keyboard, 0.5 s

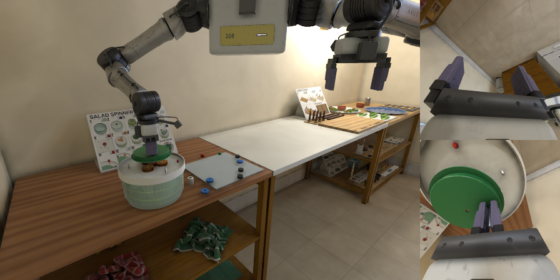R -214 292 749, 0 100 0, 29 0 -96, 7. L 347 53 559, 0 100 0, 98 0 -18, 94. Base. Camera 498, 0 32 95, 100 1 0

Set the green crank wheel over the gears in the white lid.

R> a1 s4 e1 x7
